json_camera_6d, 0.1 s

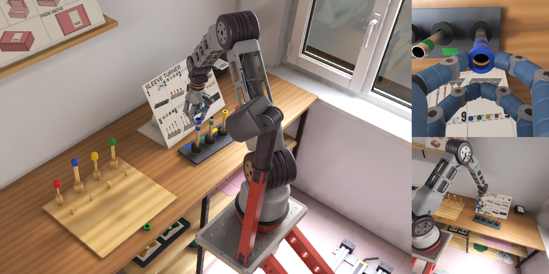R -41 -82 1968, -6 76 65, -70 43 -57, 20, tips 20 -17 146, 18 19 146, -18 5 142, -18 -5 142. Base. Camera 1425, 6 -75 -65
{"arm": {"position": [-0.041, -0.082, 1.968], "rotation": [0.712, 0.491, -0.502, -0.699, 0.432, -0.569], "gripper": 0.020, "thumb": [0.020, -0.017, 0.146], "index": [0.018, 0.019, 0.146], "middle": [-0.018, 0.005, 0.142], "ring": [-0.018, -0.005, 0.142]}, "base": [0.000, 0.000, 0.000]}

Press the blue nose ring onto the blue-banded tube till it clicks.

{"arm": {"position": [-0.042, -0.078, 1.972], "rotation": [0.712, 0.490, -0.502, -0.699, 0.433, -0.569], "gripper": 0.005, "thumb": [0.018, 0.013, 0.130], "index": [0.016, -0.024, 0.121], "middle": [-0.018, -0.021, 0.125], "ring": [-0.018, 0.022, 0.124]}, "base": [0.000, 0.000, 0.000]}
